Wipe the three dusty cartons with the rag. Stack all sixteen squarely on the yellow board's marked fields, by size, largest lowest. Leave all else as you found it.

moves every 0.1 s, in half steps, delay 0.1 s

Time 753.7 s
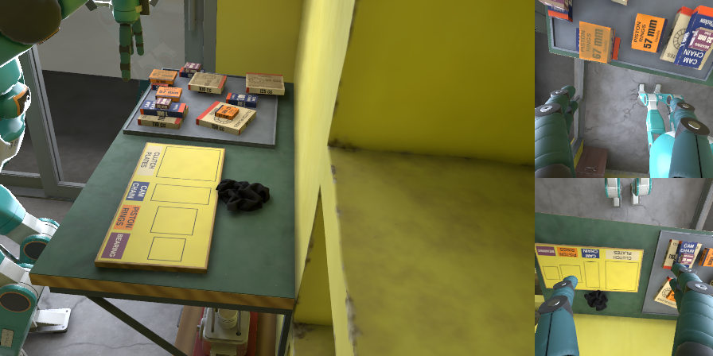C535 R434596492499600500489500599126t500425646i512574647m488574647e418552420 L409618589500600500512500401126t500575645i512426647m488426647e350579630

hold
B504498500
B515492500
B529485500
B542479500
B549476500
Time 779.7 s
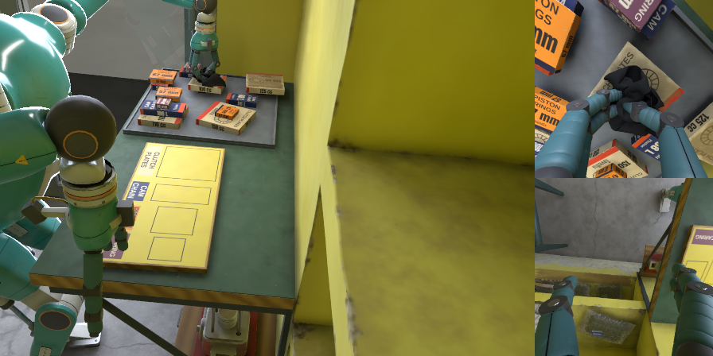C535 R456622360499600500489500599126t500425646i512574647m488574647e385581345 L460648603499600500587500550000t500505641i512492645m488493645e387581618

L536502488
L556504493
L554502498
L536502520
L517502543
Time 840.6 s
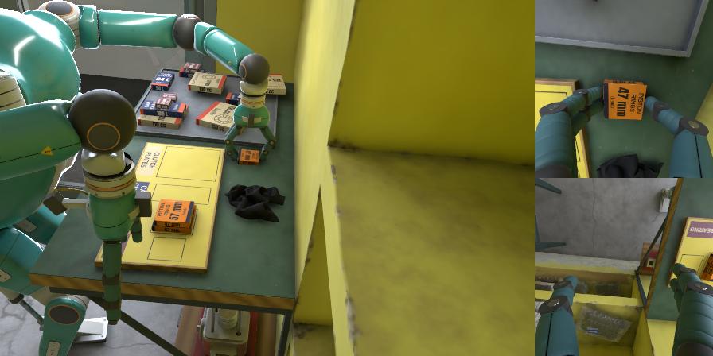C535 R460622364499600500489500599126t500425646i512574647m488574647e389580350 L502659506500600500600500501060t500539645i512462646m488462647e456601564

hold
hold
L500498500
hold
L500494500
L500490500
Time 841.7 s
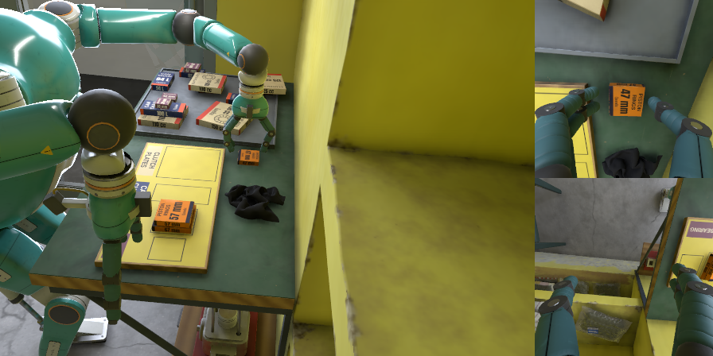C535 R460622365499600500489500599126t500425646i512574647m488574647e389580350 L501653509500600500600500499068t500543645i512458646m488458646e455598567

L500500500
hold
Lt500504500i500496500m500496500
Lt500519500i500481500m500481500
Lt500540494i500462495m500462495
Lt500550484i500448485m500448485
Lt500542480i500459484m500459484
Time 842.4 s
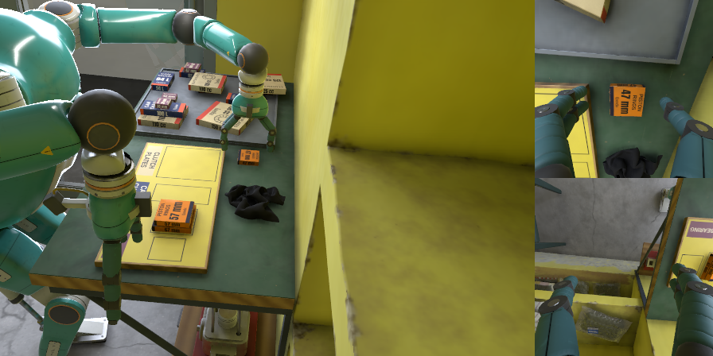C535 R460622364499600500489500599126t500425646i512574647m488574647e389580350 L501653509500600500600500499126t500577642i512425644m488425644e455598567

Li500474485m500473485
Lt500509493i500488491
Lt500508493
Li500497498
Lt500502498i500501501m500500499
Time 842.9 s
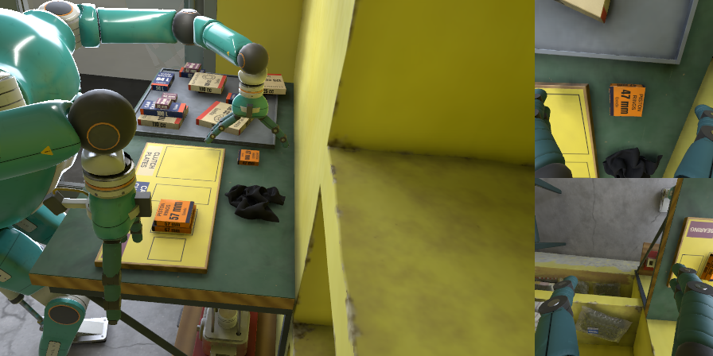C535 R460622364499600500489500599126t500425646i512574647m488574647e389580350 L501653509500600500600500499126t500601627i512399630m488398629e455598567

L500492503t500492507i500511507m500510506
L499478504t500488510i500513508m500513508
L492472520500504500500t500488510i500512508m500513509
L483474544501510501500t500488509i500510507m500511508
L475480567501514501500t500496503i500502501m500502501
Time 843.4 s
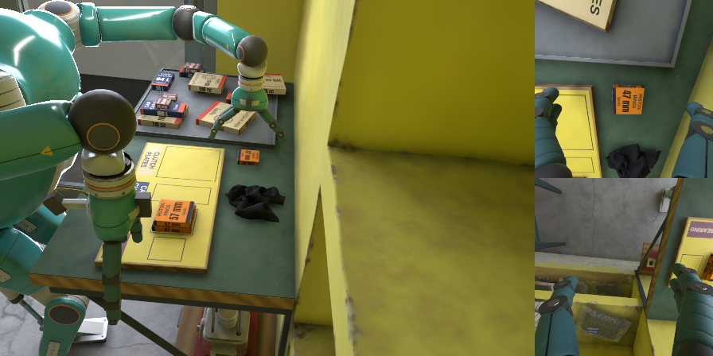C535 R460622364499600500489500599126t500425646i512574647m488574647e389580350 L500649512500600500600500497126t500590636i512411637m488411637e454596569

L470486582500518500500t500490505i500507503m500507503
L469492586500518500500t500498501i500504502m500504502
L467494587499518501500t500492504i500508504m500509505
L467496587499518501500t500488505i500511505m500512505
L467498587501518501500t500503498i500498499m500498499
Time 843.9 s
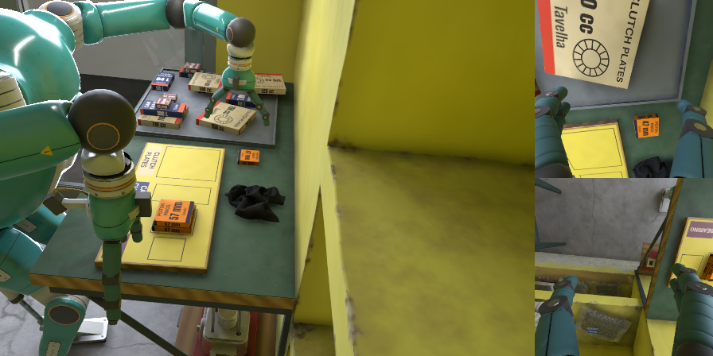C535 R460622364499600500489500599126t500425646i512574647m488574647e389580350 L491646537501600499598499479126t500579642i512421643m488421643e442594593

L471500580501518501500t500499501i500501501m500501501
L475500570501516501500t500508497i500494498m500493498
L480502553500512500500m500497499
L487504534499508501500
L493504519
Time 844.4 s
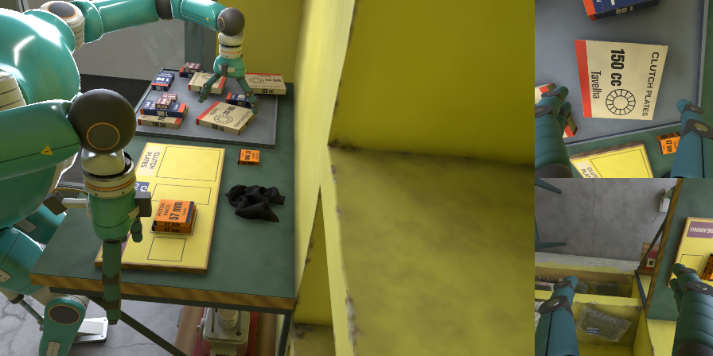C535 R460622365500600500489500599126t500425646i512574647m488574647e389580350 L485646552501600500594499467126t500583641i512418642m488418642e432594604

hold
hold
L500498500
hold
hold
L500502500
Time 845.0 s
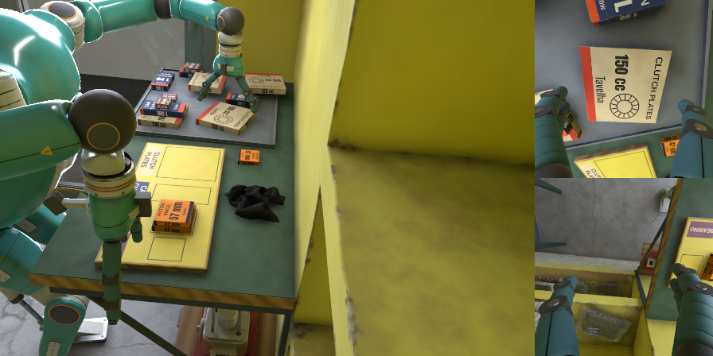C535 R460622364499600500489500599126t500425646i512574647m488574647e389580350 L484646554500600500594500466126t500584640i512418642m488418642e431593606

L501512501
L500524503
L500536503
L501540501
L501534501
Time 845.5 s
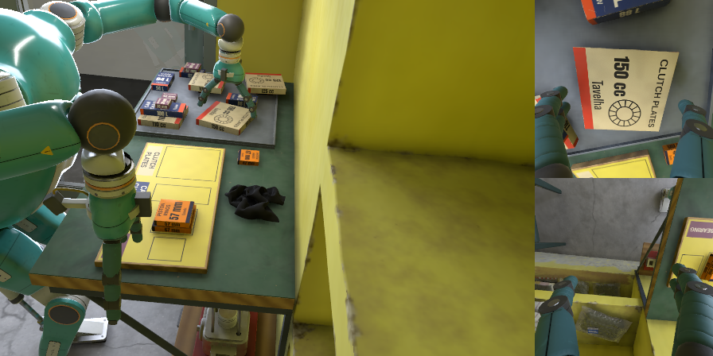C535 R460622364499600500489500599126t500425646i512574647m488574647e389580350 L485653555500600500594500466126t500584640i512418642m488417642e431597606

L500522500
hold
L500502500
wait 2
Lt500489505i500509505m500509505
Lt500486505i500512505m500512505
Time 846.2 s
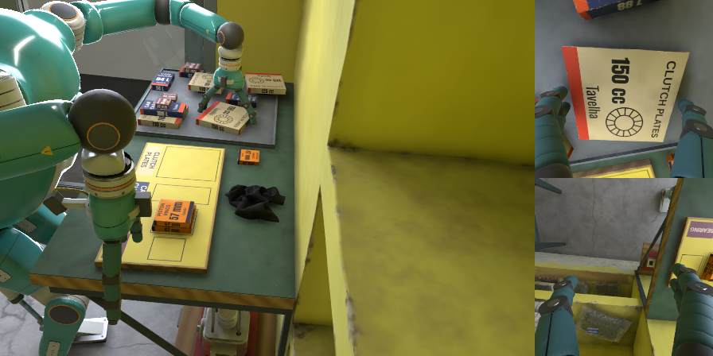C535 R460622364499600500489500599126t500425646i512574647m488574647e389580350 L485656555500600500594500466126t500582641i512419642m488419642e431598606

Li500512504m500512504
Lt500496502i500499500m500499500
Lt500501500i500502501m500502501
Lt500493503i500508503m500507503
Lt500487505i500515505m500514505
Lt500486505
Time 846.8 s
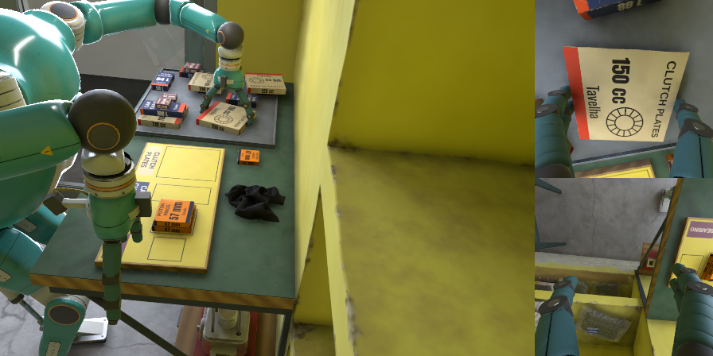C535 R460622364499600500489500599126t500425646i512574647m488574647e389580350 L484656555500600500594500466126t500575645i512426646m488426646e430598606

Lt500478507i500519505m500519505
Lm500518504
hold
Lt500479506
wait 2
L501494499
L500484497
L497472486501498501500e505480494
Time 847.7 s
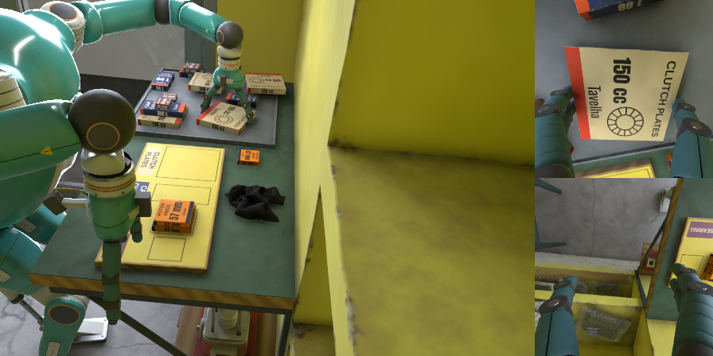C535 R460622364499600500489500599126t500425646i512574647m488574647e389580350 L485655555500600500594500466126t500575645i512428646m488428646e431597606

L489464465500494500500
L483464440500490500500
L476472420500488500500
L475478407500486500500
L473482406500486500500
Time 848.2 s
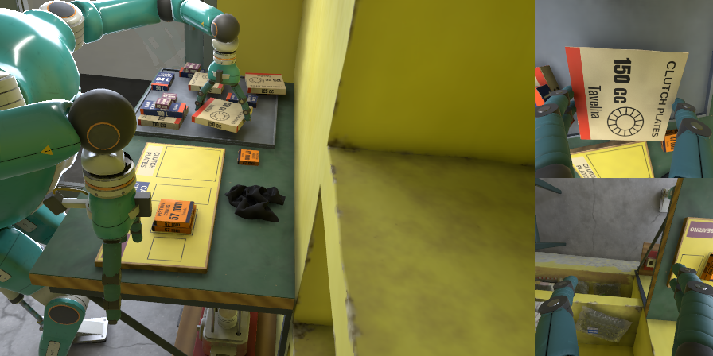C535 R460622364499600500489500599126t500425646i512574647m488574647e389580350 L480647540500600500596500474126t500575645i512428646m488428646e438594599

L470484406500486500500
L470486406499486501500
L472486405499486501500
L472486405500486500500e542490427
L473490406500484500500e537488425
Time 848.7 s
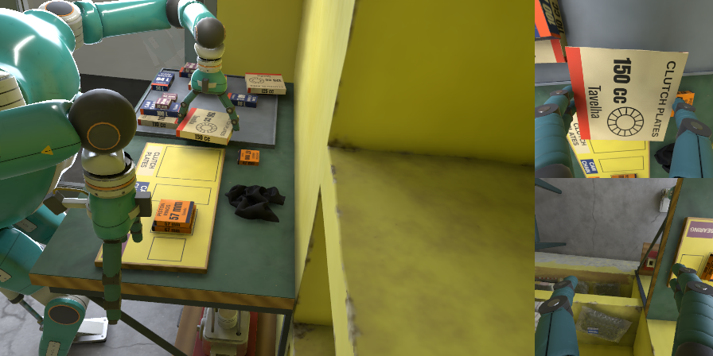C535 R460622364499600500489500599126t500425646i512574647m488574647e389580350 L473643514500600500599500487126t500575645i512428646m488428646e449593582

L472494405500484500500e533490424
L476504417500488500500
L481526438499492501500
L487536461499494501500
L494532478
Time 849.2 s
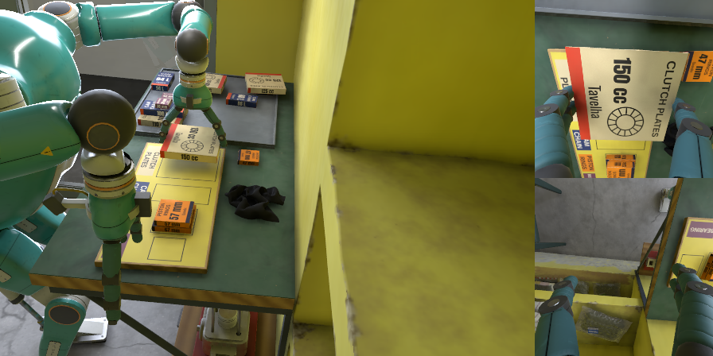C535 R460622364499600500489500599126t500425646i512574647m488574647e389581350 L467646493499600500600501498126t500575645i512428646m488428646e455594566

L497520489499498499500
hold
L500502500
hold
hold
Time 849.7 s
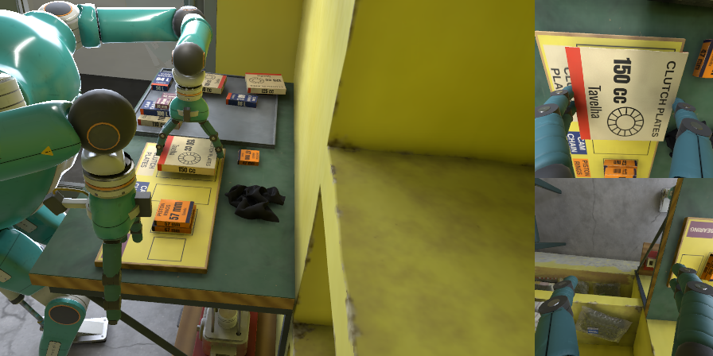C535 R460622364499600500489500599126t500425646i512574647m488574647e389581350 L466650491500600500600500500126t500575645i512428646m488428646e456596565

hold
L499512501
L497524503
L499522501
L500512500
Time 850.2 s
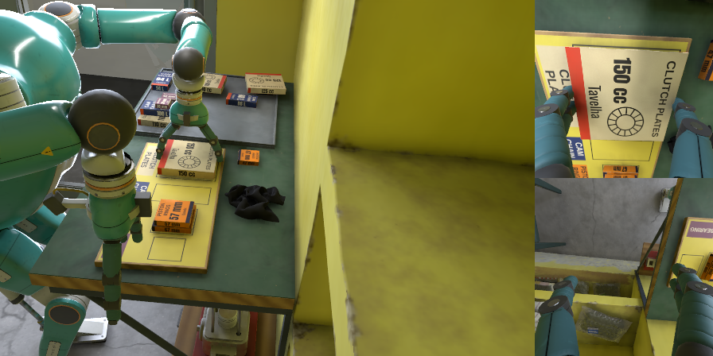C535 R460622365499600500489500599126t500425646i512574647m488574647e389581350 L466654491500600500600500500126t500575645i512428646m488428646e456598565

L500506500
hold
hold
L500500500500500500500
hold
hold
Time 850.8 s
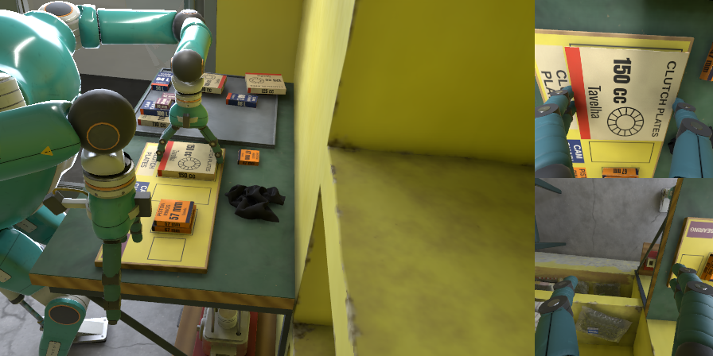C535 R460622364499600500489500599126t500425646i512574647m488574647e389581350 L466654491501600500600499500126t500575645i512428646m488428646e456598565

hold
L500498500
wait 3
L500502500t500485505i500511503m500511503
Lt500496502i500503501m500503501
L501504501501500501500t500501500i500499500m500499500
Lt500502499i500498500m500498500
Lt500502499i500497500m500497500
Lt500503498i500496499m500496499
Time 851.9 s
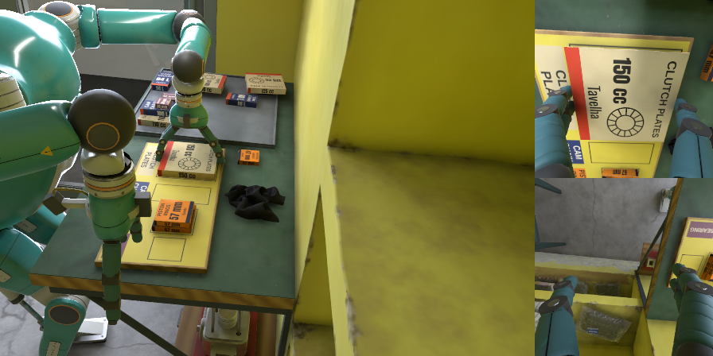C535 R460622364499600500489500599126t500425646i512574647m488574647e389581350 L466654491501600500600499500126t500579644i512424645m488424645e456598565

Lt500507495i500492495m500492495
Lt500505496i500494496m500494496
Lt500503498i500496497m500496497
hold
Lt500499501
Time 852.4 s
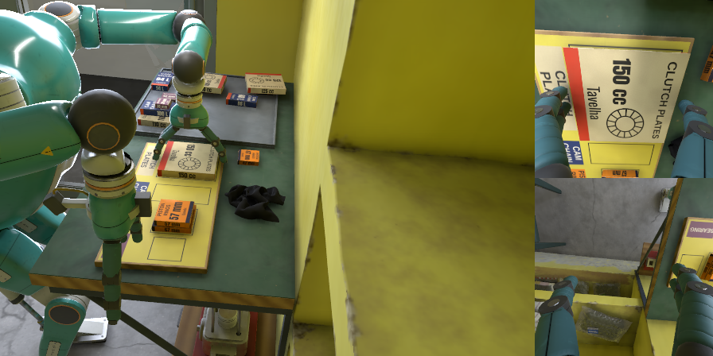C535 R460622364499600500489500599126t500425646i512574647m488574647e389581350 L466655491500600500600500500126t500584640i512418642m488418641e456598565

hold
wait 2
L500496500
L500488500
L500476503500502500500
L505462513500506500500
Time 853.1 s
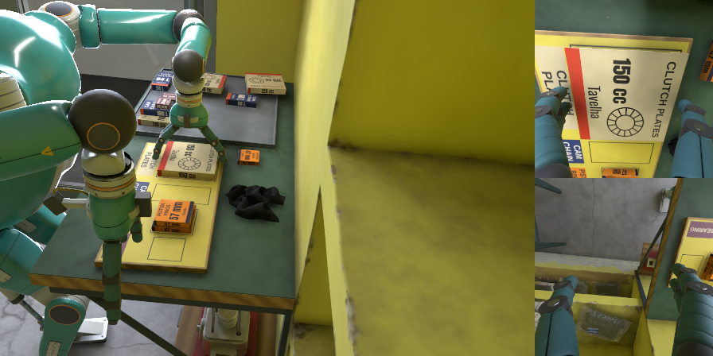C535 R460622364499600500489500599126t500425646i512574647m488574647e389581350 L466653491500600500600500500126t500583641i512418642m488418641e456597565

L512454531499510501500
L525464562499520501500
L534478587500530500500
L535488597500534500500
L537490598500534500500
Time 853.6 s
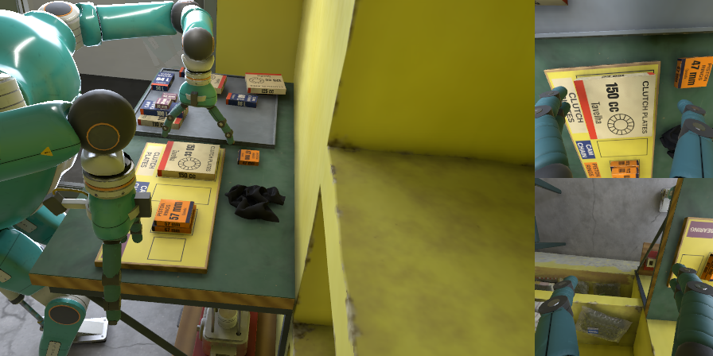C535 R460622364499600500489500599126t500425646i512574647m488574647e389581350 L472644506500600500598500482126t500583641i512418642m488418641e450593580

L537492598500534500500
L538494599503534500500
L540494598501534499500
L538494596500534500500
L537494598500534500500
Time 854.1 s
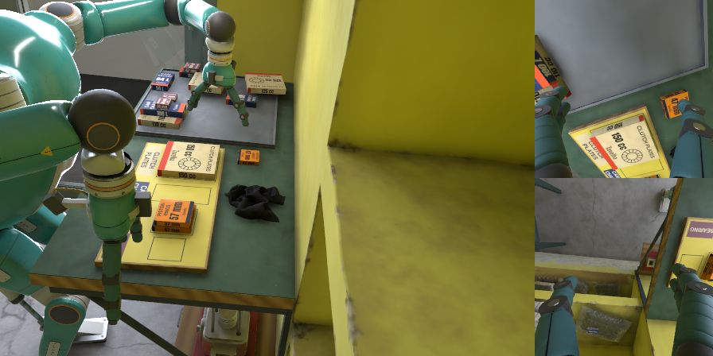C535 R460622364500600500489500599126t500425646i512574647m488574647e389581350 L482642533500600500587500452126t500583641i512418642m488418641e440593596

L538494599501536499500
L538494599501536499500
L537496598501534501500
L538496599500534500500e478490520
L538498599501536499500
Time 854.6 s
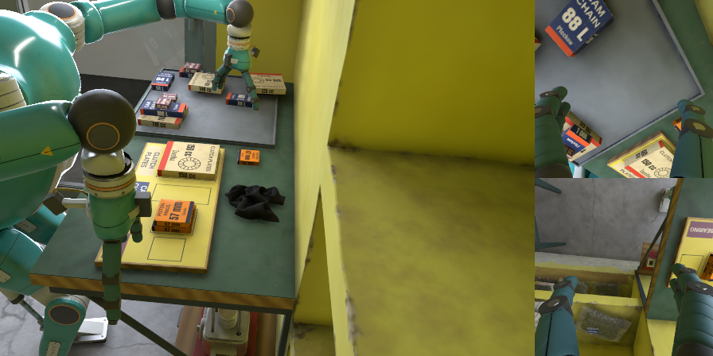C535 R460622364500600500489500599126t500425646i512574647m488574647e389581350 L492641560499600500568500426126t500583641i512418642m488418641e432592604

L538496599501536499500
L538498599501534499500
L538498599501534499500
L538498599501536499500
L540500598501536499500
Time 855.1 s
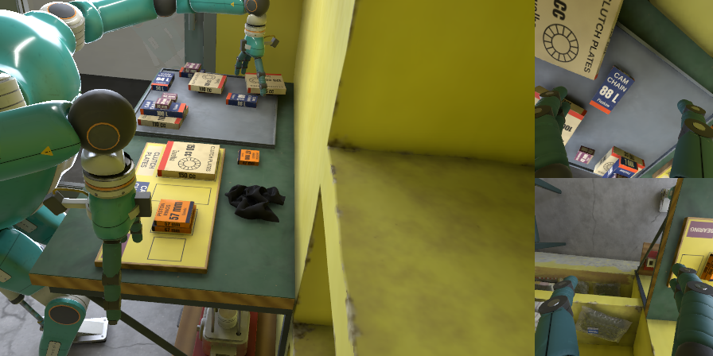C535 R460622364499600500489500599126t500425646i512574647m488574647e389581350 L502640587500600499540500409126t500583641i512418642m488418641e431592605

L537500595501534499500
L532502582501530499500
L529502568503524500500
L521504547503518500500
L514506529503512497500
